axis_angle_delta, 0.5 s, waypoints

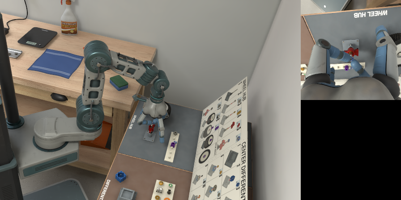R 488 -143 74, 0 0 -100, 100 -5 0, 7, tips 0 -13 127, 97 0 156, 0 13 127, -99 0 155. Base. Camera -200 -1043 1143, 46 63 -63, 86 -50 12

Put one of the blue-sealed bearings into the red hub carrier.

position: 0.0 0.0 -0.2; rotation: 0.00 0.00 1.00 6.8; gripper: 0.0; thumb: 0.0 0.2 -0.1; index: 0.0 0.0 0.0; middle: 0.0 -0.2 -0.2; ring: 0.0 0.0 0.0
base: 0.0 0.0 0.0
